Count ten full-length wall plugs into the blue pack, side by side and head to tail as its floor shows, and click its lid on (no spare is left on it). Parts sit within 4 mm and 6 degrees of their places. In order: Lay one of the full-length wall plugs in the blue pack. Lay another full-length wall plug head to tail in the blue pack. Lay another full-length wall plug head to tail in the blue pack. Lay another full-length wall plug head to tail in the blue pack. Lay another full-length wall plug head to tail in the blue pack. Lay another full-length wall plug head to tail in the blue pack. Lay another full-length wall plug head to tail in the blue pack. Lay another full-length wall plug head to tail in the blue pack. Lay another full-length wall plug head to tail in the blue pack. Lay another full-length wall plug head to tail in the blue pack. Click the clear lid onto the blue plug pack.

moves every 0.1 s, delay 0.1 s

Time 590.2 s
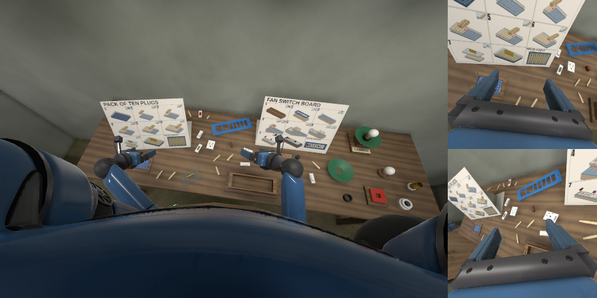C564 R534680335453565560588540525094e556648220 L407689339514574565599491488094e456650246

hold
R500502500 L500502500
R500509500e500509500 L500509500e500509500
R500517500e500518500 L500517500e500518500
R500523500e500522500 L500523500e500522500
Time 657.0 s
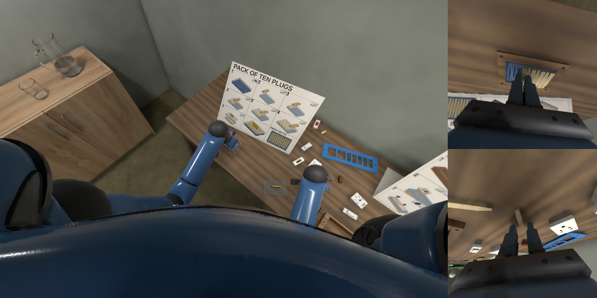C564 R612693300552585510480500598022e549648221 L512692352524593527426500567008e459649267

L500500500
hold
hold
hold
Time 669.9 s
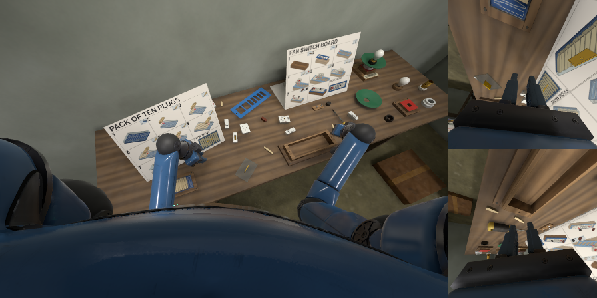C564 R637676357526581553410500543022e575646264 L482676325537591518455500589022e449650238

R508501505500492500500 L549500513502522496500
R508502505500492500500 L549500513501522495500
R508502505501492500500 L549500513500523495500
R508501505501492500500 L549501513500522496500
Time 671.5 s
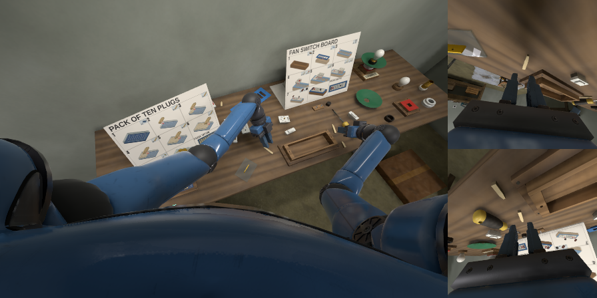C564 R648681364500580560400500501022e591638273 L556682344544580459568501574022e485627302

hold
L500500501
hold
hold
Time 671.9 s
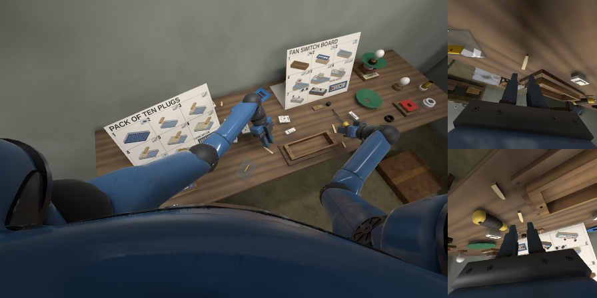C564 R648681364500580560400500501022e591638273 L557682344544580459568500573022e486626303

hold
hold
R500499499
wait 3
R501507506 L504507496
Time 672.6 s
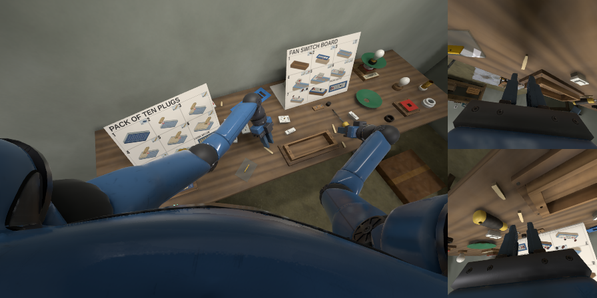C564 R649681364500580560400500501022e591638273 L557682344544580459568500573022e486626303

R502515513500499500500 L509514492
R502519516 L511517491
R502519516 L511517492
R501516513 L509515492
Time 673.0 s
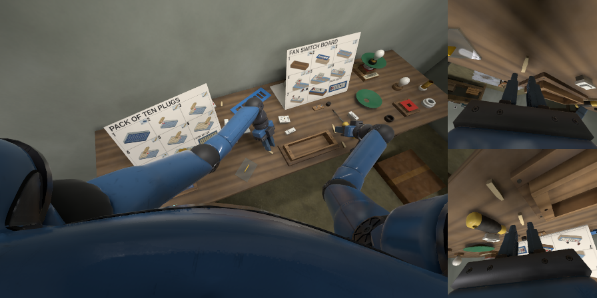C564 R649687369500580560400500500022e593635277 L560687342544580459568500573022e487626302

R500512509 L506512493
R500507505500500499500 L503507496
R500503502 L502503498
R500500501
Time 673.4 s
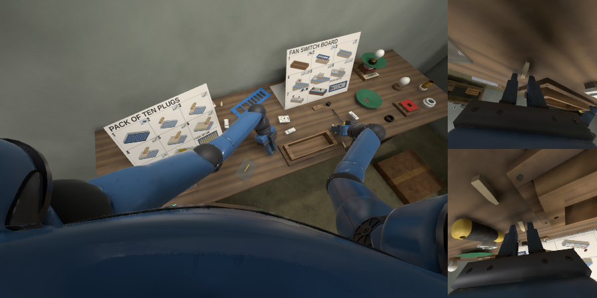C564 R649693373500580560400500500022e595632281 L563693339544580459568500573022e489625302

hold
R500500500500500500485 L500500500500500500485
hold
hold
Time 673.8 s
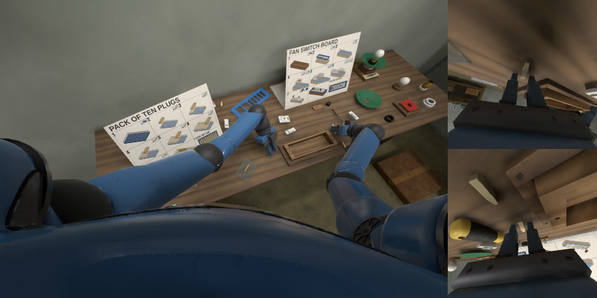C564 R649693374500580560400500500022e595632281 L563693339544580459568500573022e490624302

hold
hold
hold
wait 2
R496487499 L499489500500496500500
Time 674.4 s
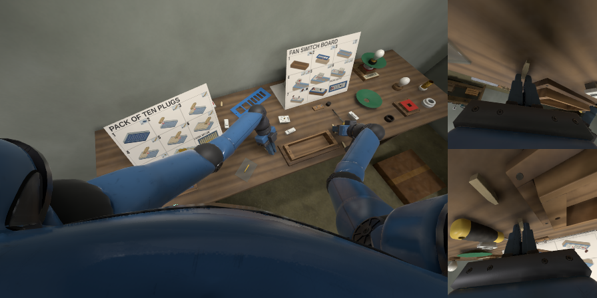C564 R649693374500580560400500500008e595632281 L563693339544580459568500573008e490624302

R490476499 L496479501500491500500
R479474498 L489476502500484500500
R469478496 L483477503500477500500
R461481496 L476479504500473500500
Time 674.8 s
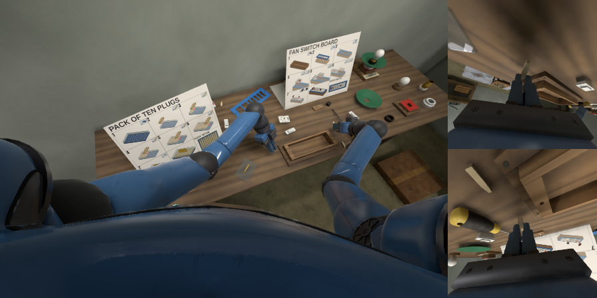C564 R645685373500580560400500500008e591635278 L561686339549580466557500582008e484632296

R455484496 L469481506500469500500
R452488496 L464485507500467500500
R451491495 L462488507500466500500
R451492495 L460490506500466500500
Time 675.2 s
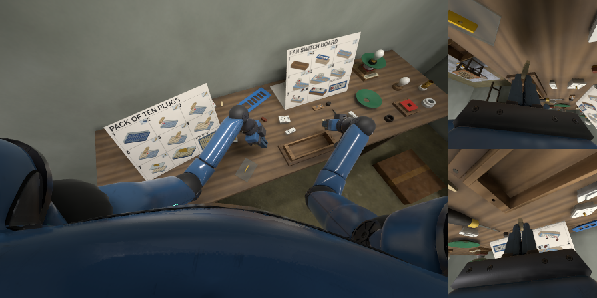C564 R626678371501580560400501500008e580642271 L548678342559580491515500599008e470643281

R451492495 L459492507500467501500
R450493495 L459494507500467501500
R450495495 L458495507499467500500
R451496495 L457496506499467500500
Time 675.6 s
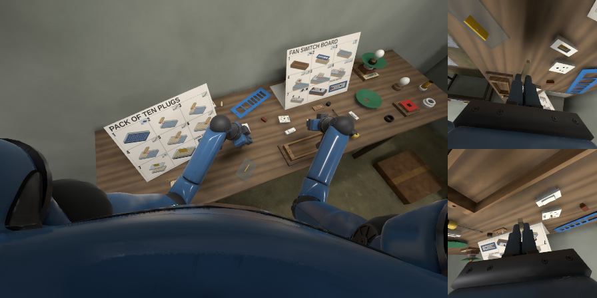C564 R604675369501580560400501500008e569647264 L530674345555581521464500593008e459649267

R450496496 L456499506500466501500
R450497495 L460501505500469501500
R450498495 L467503504500475501500
R450499495 L476505503500482501500
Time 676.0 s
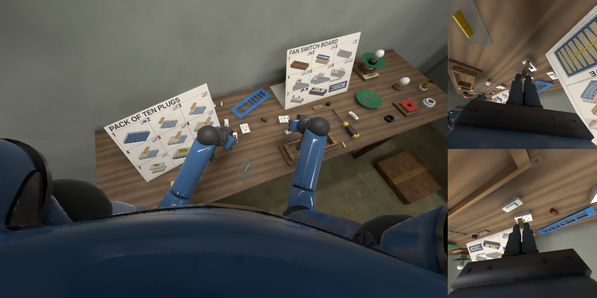C564 R584673367501580560400501500008e562649257 L513673347540581542428500569008e452650255

R450500496 L486505502500488500500
R455502496 L493503501500494500500
R462504496
R473504497
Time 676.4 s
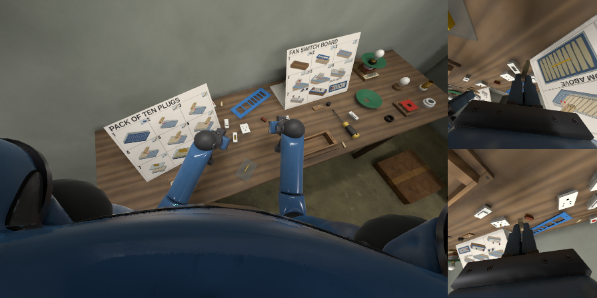C564 R560673365501580560400501500008e558650253 L504675348528582551413500549008e450651252

R483504498
R491503499
hold
hold
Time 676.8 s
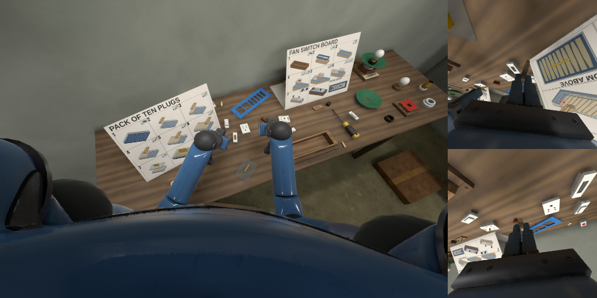C564 R551675364501580560400501500008e557650252 L504675348528582551413500549008e450651252

hold
hold
B499500501
B493498508
B482496522
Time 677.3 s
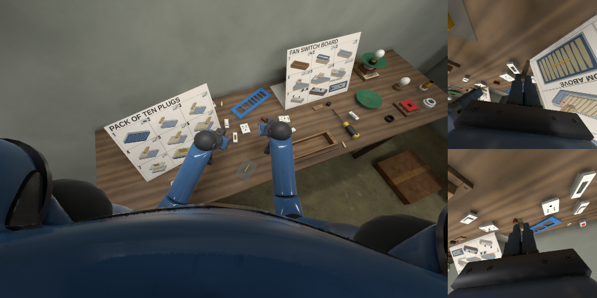C564 R551675364500580560400500500008e557650252 L504675348528582550413500549008e450651252

R500498498 B470493539
B459491552
B451489561
B447487566
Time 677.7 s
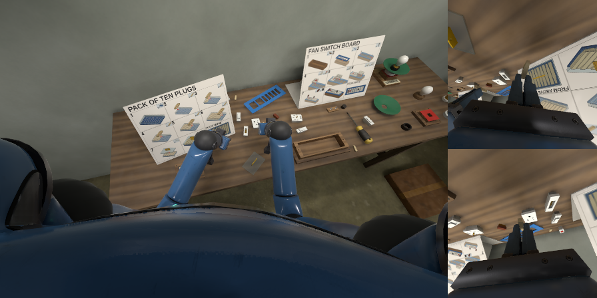C564 R551675363500580560400500500008e557650252 L504675348528582550413500549008e451650255

B446486568
B449487566
B454489560
B462491550
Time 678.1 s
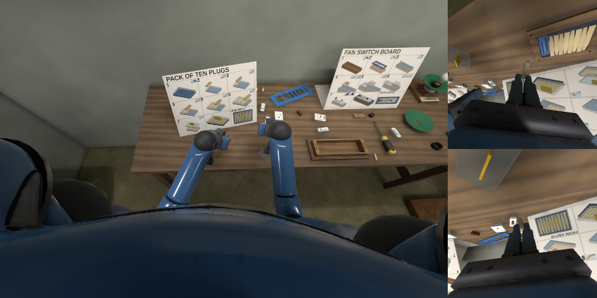C564 R551675364500580560400500500008e557650254 L504675349528581551413500549008e451651256

B472493537
B484496521
hold
hold
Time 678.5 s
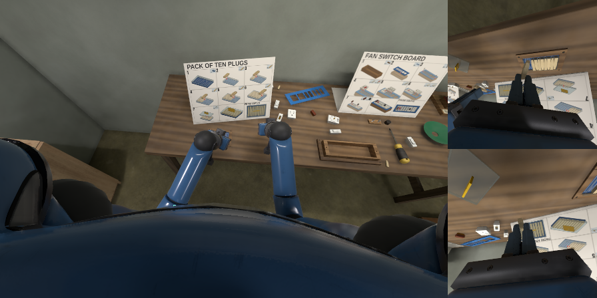C564 R551674365500580561400501500008e557650254 L504674349528581551413500549008e451651253

hold
hold
hold
hold
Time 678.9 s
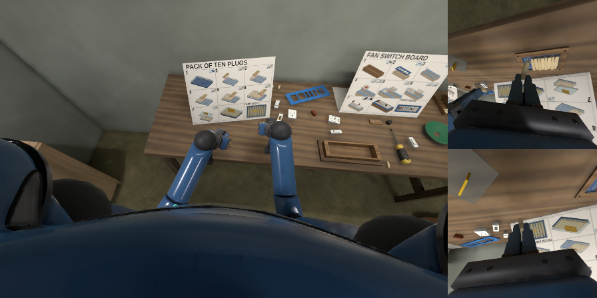C564 R551675363500580560400500500008e557650251 L504675348528582550413500549008e450650251

hold
hold
hold
hold
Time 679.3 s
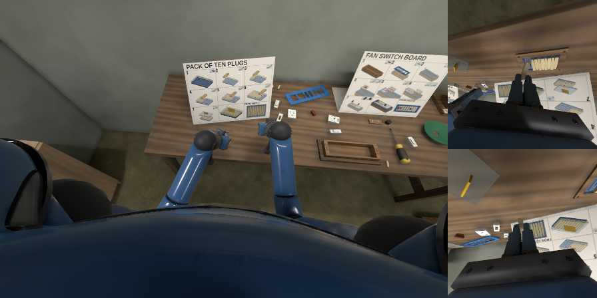C564 R551675364500580560400500500008e557650252 L504675348528582551413500549008e450651252

R487499497500501500500 L489498500
R472499494 L476497501
R459500492500502500500 L465496503
R452501491500503500500 L459496504
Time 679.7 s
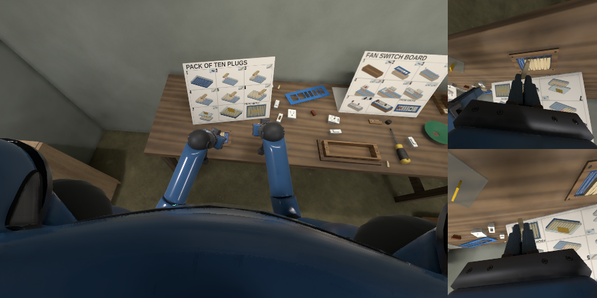C564 R543675362501580560400500501008e556650252 L497674349528582550413500549008e449651250

R449502490500503500500 L457497505
R449504490500503501500 L457498505
R450507491500503501500 L457499505
R452510491500503500500 L458500504
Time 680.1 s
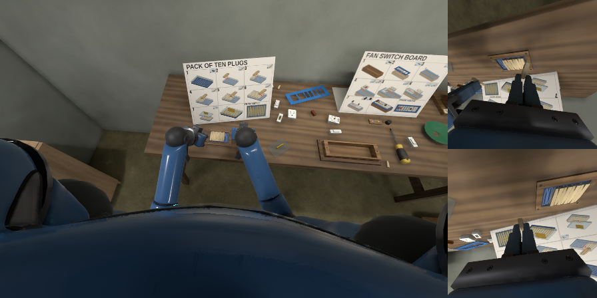C564 R521676358504580560400500506008e552650252 L478673351529581550413500549008e449650247

R459512492500502500500 L464502503
R469513494500501501500 L472505503
R481511496500501501500 L482505502
R490508497 L490504501
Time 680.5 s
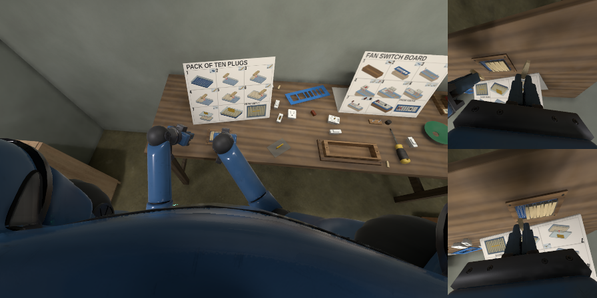C564 R505682355506580560400500510008e547649255 L464674352529581551413500549008e451650247

L496502501
hold
R500500500
hold
hold
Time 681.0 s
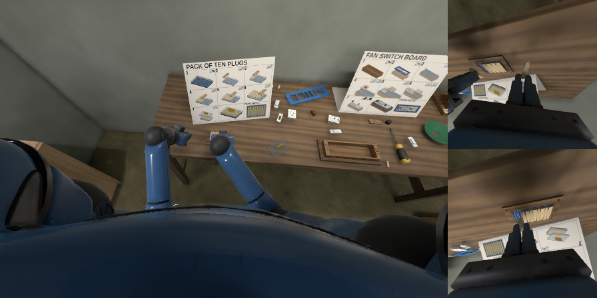C564 R503683354506580560401500510008e546649256 L462675353528582551413500549008e451650247

hold
R503504507492500500500
R505509513485499501500
R504511514485499501500 L500500500
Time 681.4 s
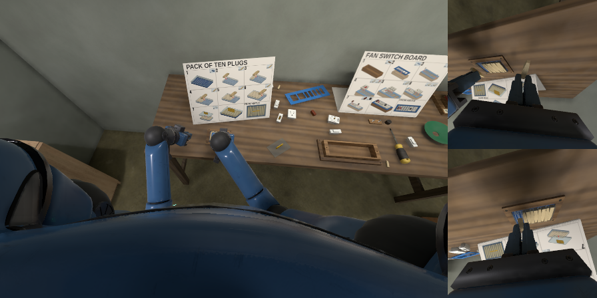C564 R503684357506584554400500510008e545648258 L462675353528582551413500549008e451650247

R502511511488499501500
R501510506
R501509502498500500500
R500506501
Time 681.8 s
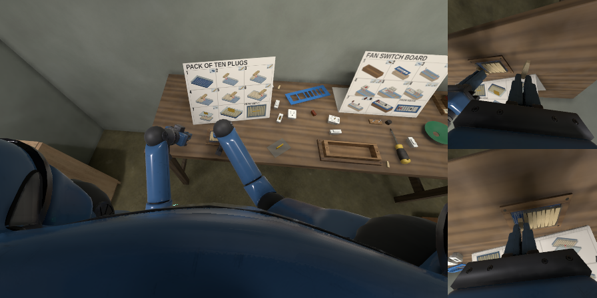C564 R504690360504591541400500509008e542645267 L462675352528582551413500549008e451650246

R498503503
R499503502
R500502501
hold
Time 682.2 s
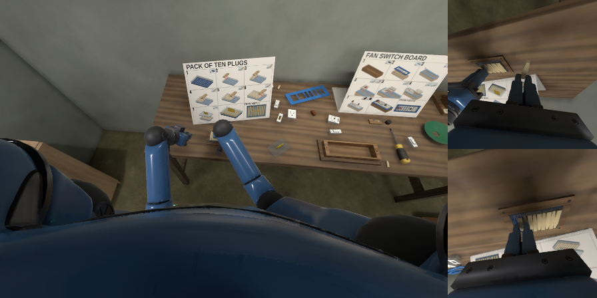C564 R504691361504591541400501509008e542645268 L462675353528582551413500549008e451650247

R500501500500500500506
hold
hold
hold
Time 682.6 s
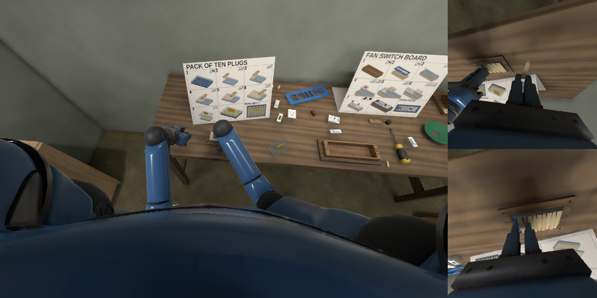C564 R504692361504591541400501509014e541645268 L462675353528582551413500549008e451650247

hold
hold
R502490499500496498500 L505499501500499500500
R506480499500491494508 L511499502500497500500
